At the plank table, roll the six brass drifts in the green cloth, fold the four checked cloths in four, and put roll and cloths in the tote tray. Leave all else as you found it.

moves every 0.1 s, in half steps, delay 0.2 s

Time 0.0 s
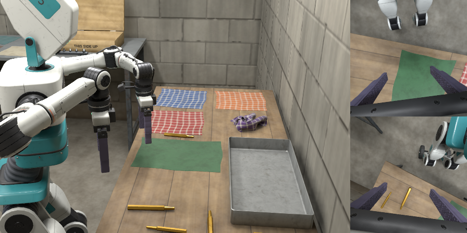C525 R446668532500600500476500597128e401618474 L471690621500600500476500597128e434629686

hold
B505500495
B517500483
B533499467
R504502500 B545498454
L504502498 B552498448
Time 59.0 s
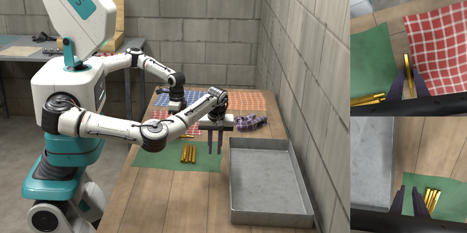C525 R541702607502597524400500509022e485650541 L502719679500600500520500598027e451643733

hold
hold
L500500500500500500473
hold
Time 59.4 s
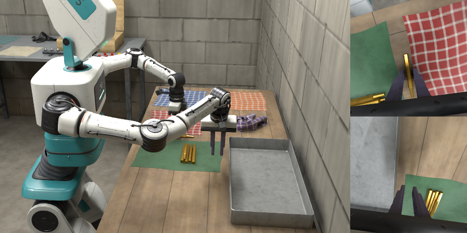C525 R542702605502597524400500510022e485650540 L502720679500600500520500598027e451643733

hold
hold
hold
hold
hold
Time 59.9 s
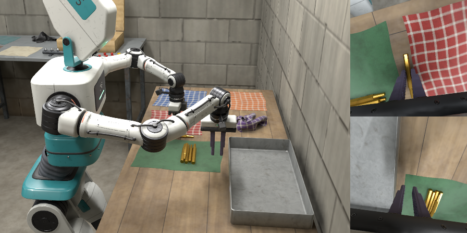C525 R542702606502597524400500510022e485650540 L502720679500600500520500598015e451643733

hold
L502484498500506500500
L504464496500510500500
L509444487500516500500
L510434481500522500500e517474490
L511448475500528500500e521476488
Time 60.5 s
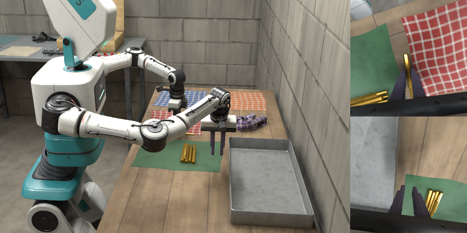C525 R542702606502597524400500510022e485650540 L503715678500600500525500597015e451642733

L511470473500532500500
L511486473500534500500
L511490471500534500500
R500500500 L508494469500534500500
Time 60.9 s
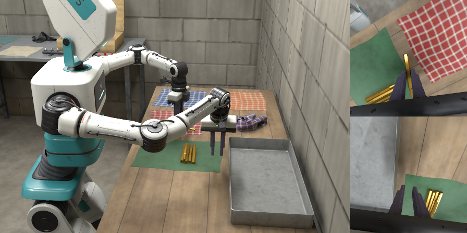C525 R542702606502597524400500510022e485650540 L505705672500600500546500589015e455638730

L510496467500534498500
L510498467500532498500
L510498465500532500500
L510498465500534500500
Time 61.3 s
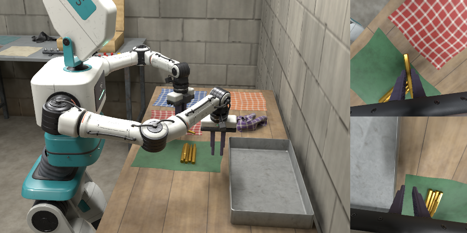C525 R542702606502597524400500510022e485650540 L507704665500600500568500573015e461638725

L510498465500534500500
L512498464498534500500
L512498464498534500500e525494473
L510498465500534498500
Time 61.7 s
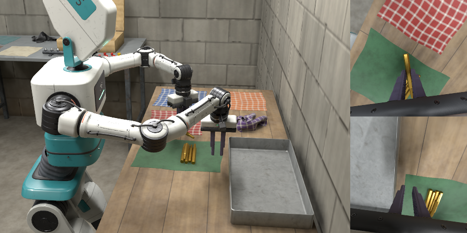C525 R542702606502597524400500510022e485650540 L509704657500600500585500553015e466638720

L510498465500534498500
L510498465500532500500
L510498467500532500500
L510500469500534500500
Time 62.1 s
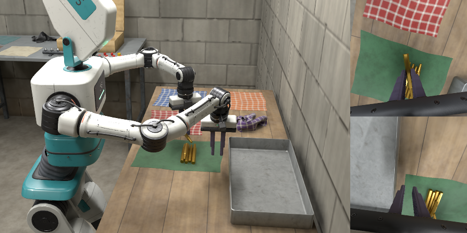C525 R542702606502597524400500510022e485650540 L512704650500600500596500529015e471638714

L509500471500534500500
L507502473500532498500
L507506477500530498500
L508520479500520500500
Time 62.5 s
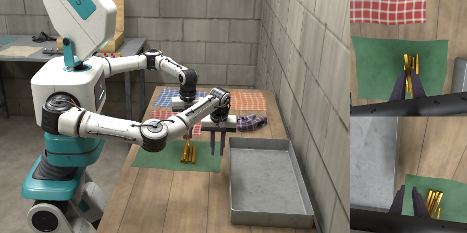C525 R542702606502597524400500510022e485650540 L514704643500600500600500507015e475638708

L506534481
L503538488e507512487
L502530496e502510496
L500516500e498506502
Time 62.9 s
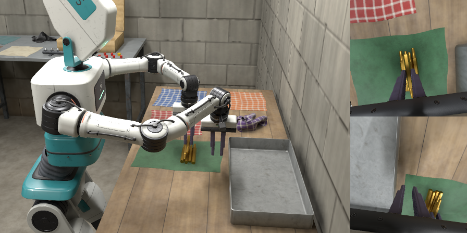C525 R542702606502597524400500510022e485650540 L515710638500600500600500492015e478640703

hold
hold
hold
L500498500500502500500
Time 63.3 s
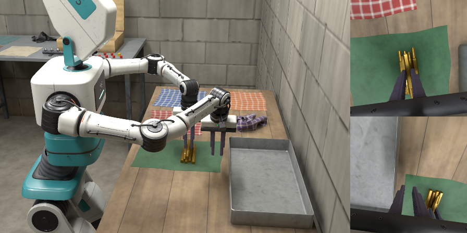C525 R542702606502597524400500510022e485650540 L515713638500600500600500492015e478642703

hold
L504500500
L512504499
L512504499
L506502499
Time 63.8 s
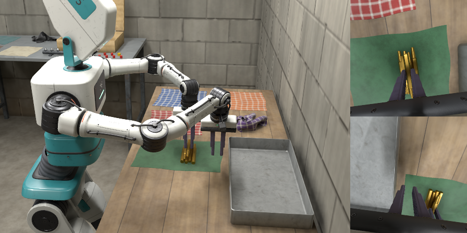C525 R542702606502597524400500510022e485650540 L516713638500600500600500491015e478642703

hold
hold
L500500500500500500510
L500500500500500500509
hold
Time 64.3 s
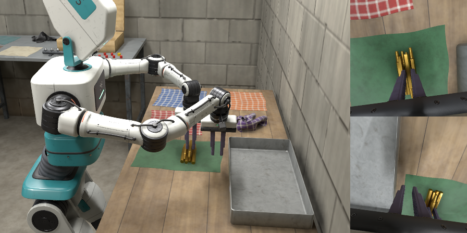C525 R542702606502597524400500510022e485650540 L517714638500600500600500491015e478642702

L500498500
hold
hold
hold
hold
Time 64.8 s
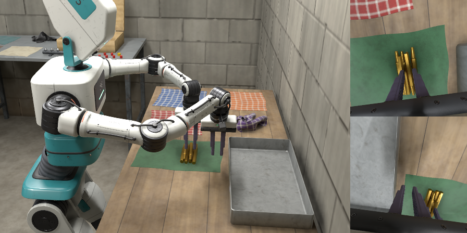C525 R542702606502597524400500510022e485650540 L517714638500600500600500491024e478642702

hold
R500504500 L500486502
R498508502498500500500 L503468506
R496512504496500500500 L510454513
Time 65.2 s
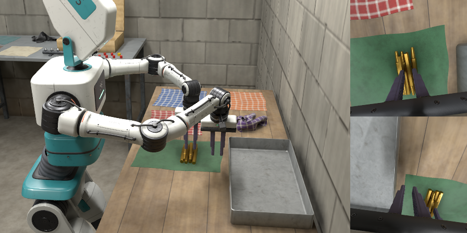C525 R542702606502597524400500510022e485650540 L517714638500600500600500491024e478642702

R495514505494500501500 L521450524
R496512502494500501500 L543462537
R496510502494500501500 L562482549
R498510502 L571494554
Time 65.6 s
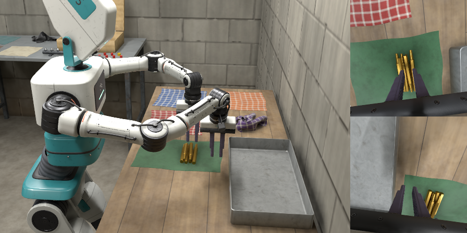C525 R541705606502598521400500510022e485650542 L520705641500600500600500491024e478638703

R498508502496500500500 L571500554
R496508500496500500500 L568504550e508496485
R496508502496500500500 L564510547e510498481
R496514502496498500500 L546522535e508508483
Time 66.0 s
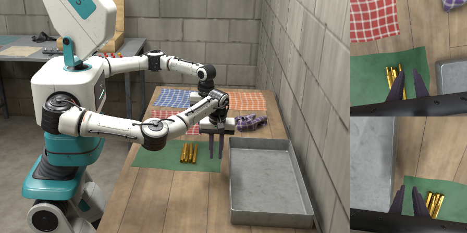C525 R541707607502598518400500510022e485651544 L534702652500600500600500491024e478638702

R496516502496498500500 L527534521e505516489
R498514502 L511536509e500514498
R498510502498502500500 L504530502
L500518500
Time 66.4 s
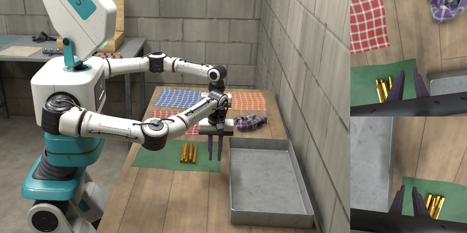C525 R540709607501599515400500509022e485651546 L544706660499600500600501491024e480639698

R500502500
hold
hold
hold
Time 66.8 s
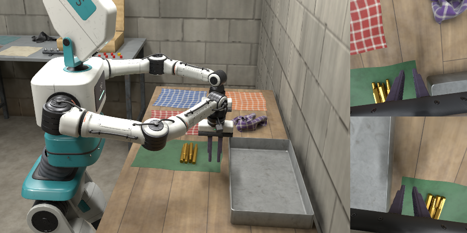C525 R540711608501599514400500510022e485652546 L545711660500600500600500491024e480641698

hold
hold
R498512500494500501524 L498514500500502500522
R498526498490500501500 L498526502
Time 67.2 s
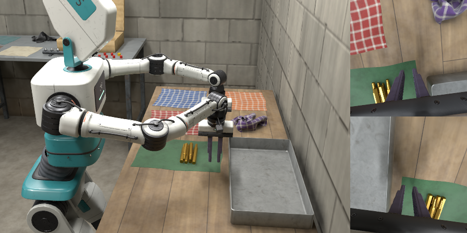C525 R540711607501599514400500510022e485652546 L545711660500600500600500491024e480641698

R496532500488498501500 L498532504
R496530498488500499500 L498530502
R496526500490500499500 L498526502
R498522498492500501500 L498522502
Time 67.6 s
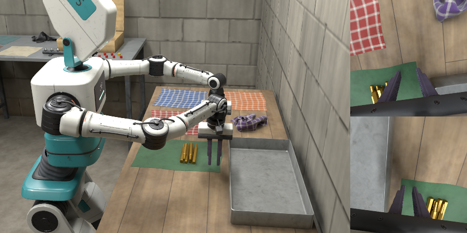C525 R539716607500600508400499509022e485653550 L545715661500600500600500490046e480643698

R498518500494500501500 L498518502
R500512500496500500500 L498512500
L500506500
R500506500498500500500
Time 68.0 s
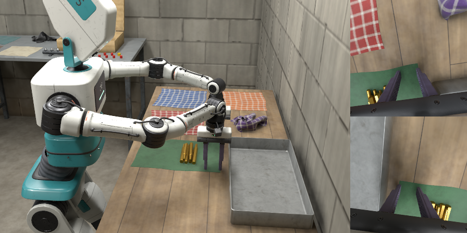C525 R539721607500600501400500509046e484654554 L544721661500600500600500490046e479645698

hold
hold
R498506500500500500497 L498506500500500500497
R494506501 L494504501
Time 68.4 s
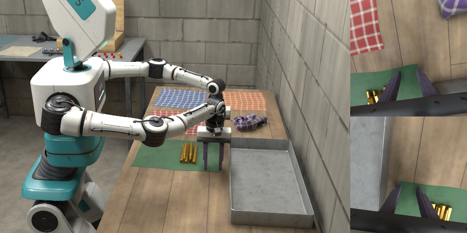C525 R539721607500600500400500509046e484654556 L544721661500600500600500490046e479646698

R492506499 L492504501
R492506499500500500496 L494504499500500500497
R494504501e501498494 L494504499
R494504501500500502497e499496494 L492504501498500502497
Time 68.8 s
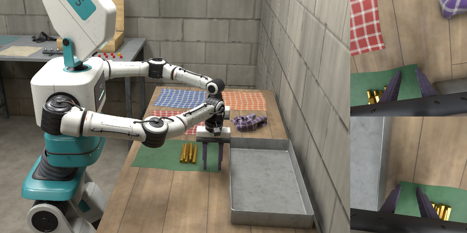C525 R538721607500600500400500509046e484654555 L543721661500600500600500490043e479646699

R494504501 L492504501
R494504501502500500497 L492504501500500500497
R492504501 L492504501
R492504499500500500497 L492504501500500500497
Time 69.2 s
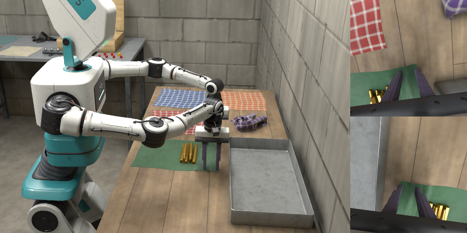C525 R537721607500600500400500509039e484654554 L542721661500600500600500490037e479645700

R494504501 L492504501
R494504501500500502497 L494504501500500502497
L496504500
R498504500500500500497 L498504500500500500497
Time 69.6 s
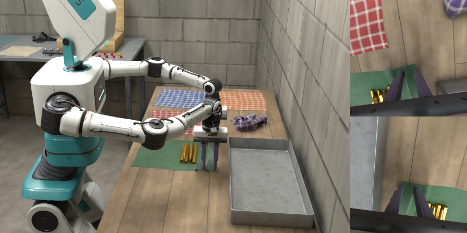C525 R535721607501600500400501509032e484654552 L541721661501600500600499490031e478645702

hold
R500504500500500500497 L498504500500500500497
hold
R500504500500500500497 L500504500500500502497
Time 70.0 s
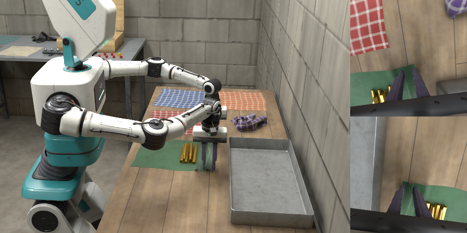C525 R535721608500600500400500509026e484654552 L540721661501600500600499490025e478645702

hold
R500504500500500500497 L500504500500500500497
hold
R500504500500500500497 L498504500500500500497
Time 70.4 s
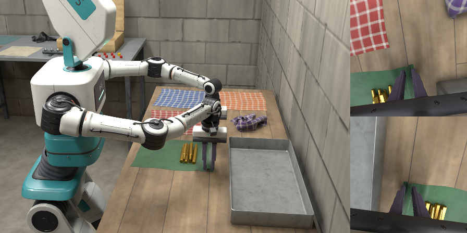C525 R535721608500600500400500509021e484654552 L540721661500600500600500491019e478645702

hold
R500504500500500500497 L500504500500500500497
R500504500502500500495 L500504500500500502496
R500504500502500502496 L498502500500500502497
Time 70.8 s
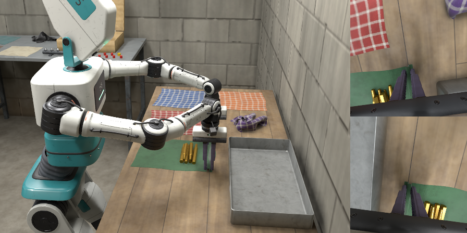C525 R535721608500600500400500509015e484654552 L540721661501600500600500491013e478645702

R498502500 L496502500
R498502500500500500497 L496502502500500500497
R498502498
R498502498500502500497 L498502500500500500497
